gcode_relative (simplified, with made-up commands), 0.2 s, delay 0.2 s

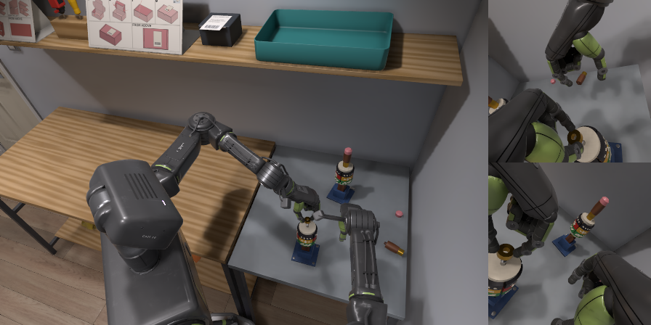R 563 36 988, -5 3 -100, 60 80 0, 35, tips 15 12 125, 15 81 125, 6 43 74, -10 40 66, -22 39 59. L 483 113 993, -4 -17 -98, -98 20 0, 8, tips 16 -30 124, 16 -61 125, 7 -45 63, -10 -43 56, -22 -42 51. Base. Camera 160 -393 1889, 18 67 -72, 92 -37 -11

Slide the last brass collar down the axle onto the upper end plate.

T1 G91 G1 X0.0 Y0.0 Z0.0 A0.0 B0.0 C0.0 S35.3
T2 G91 G1 X0.4 Y0.4 Z-5.0 A0.0 B0.0 C0.0 S0.0
